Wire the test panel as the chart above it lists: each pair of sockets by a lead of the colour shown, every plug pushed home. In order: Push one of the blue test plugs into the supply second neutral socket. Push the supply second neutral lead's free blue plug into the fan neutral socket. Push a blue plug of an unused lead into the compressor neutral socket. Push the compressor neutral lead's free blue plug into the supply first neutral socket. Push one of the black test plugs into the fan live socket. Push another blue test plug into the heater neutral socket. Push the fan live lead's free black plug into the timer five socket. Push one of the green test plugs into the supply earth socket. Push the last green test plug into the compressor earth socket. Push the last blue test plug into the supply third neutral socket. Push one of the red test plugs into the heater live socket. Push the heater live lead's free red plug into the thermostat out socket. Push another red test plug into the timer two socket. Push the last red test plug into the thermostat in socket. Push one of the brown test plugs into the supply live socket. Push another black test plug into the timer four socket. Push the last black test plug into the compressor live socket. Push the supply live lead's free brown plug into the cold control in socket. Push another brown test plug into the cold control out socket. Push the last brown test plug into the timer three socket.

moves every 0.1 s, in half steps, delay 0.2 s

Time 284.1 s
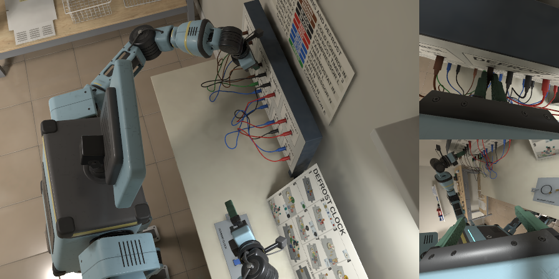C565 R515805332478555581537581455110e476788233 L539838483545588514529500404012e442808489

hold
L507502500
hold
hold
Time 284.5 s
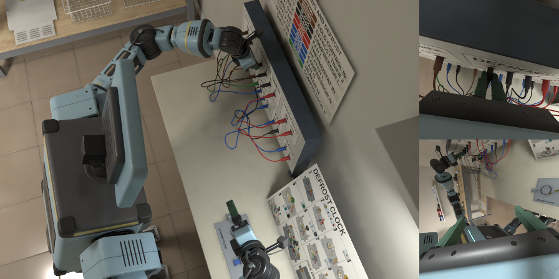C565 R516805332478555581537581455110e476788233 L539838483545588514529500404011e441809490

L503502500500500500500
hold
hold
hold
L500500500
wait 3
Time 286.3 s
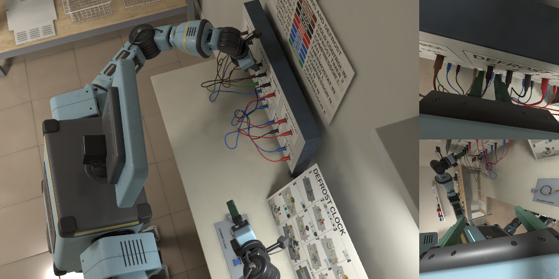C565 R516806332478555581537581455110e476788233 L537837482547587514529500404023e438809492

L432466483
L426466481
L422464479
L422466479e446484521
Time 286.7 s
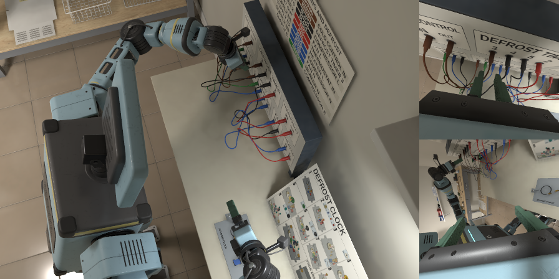C565 R516805332478555581537581455110e476788233 L524830478548587514529500404023e429807497

L424468479
L441474484
L460484490
L481492494
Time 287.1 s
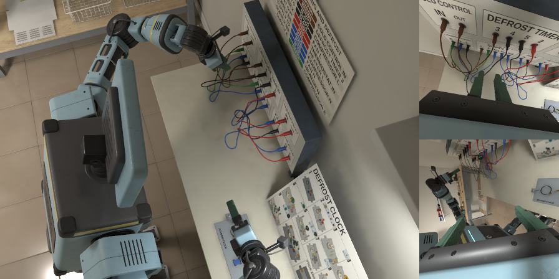C565 R516805332478555581537581455110e476788233 L507822473548587514529500404023e419804500

hold
hold
hold
hold
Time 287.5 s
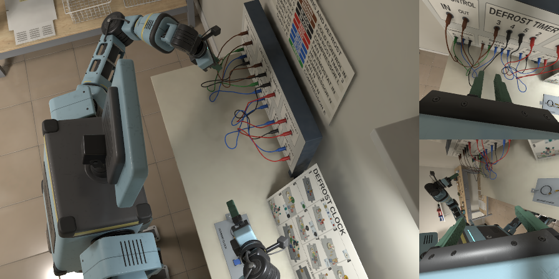C565 R516806332478555581537581455110e476788233 L504821472547587514529500404023e417804500

hold
hold
hold
hold
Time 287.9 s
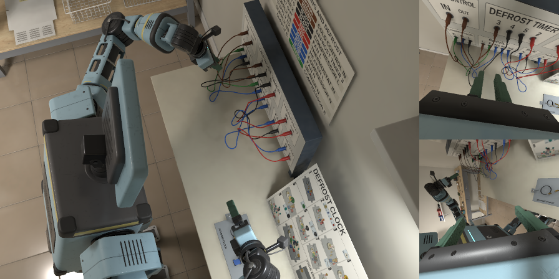C565 R516805332478555581537581455110e476788233 L504821472547587514529500404023e417804500

hold
hold
hold
hold
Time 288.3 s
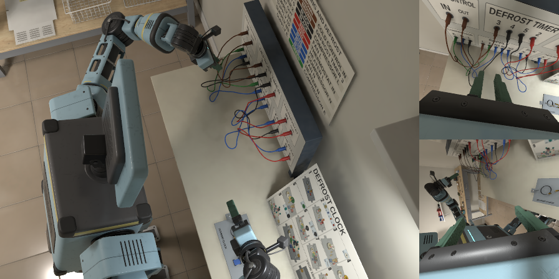C565 R516805332478555581537581455110e476788233 L504821472547587514529500404023e417804500

done
